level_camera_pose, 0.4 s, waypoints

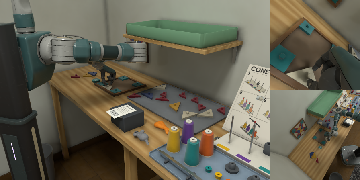R -182 517 1353, 0 100 1, 79 -1 61, 12, tips 15 28 124, 15 66 126, 7 44 71, -10 41 65, -22 40 58. Base. Camera 558, -1 39 92, 100 3 0
R455629588500600501579499561012t500500500i500500500m500500500r500500500l500500500 B500500500

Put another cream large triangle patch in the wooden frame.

R472622588500600501579499561012m499500503r500500501l501499502
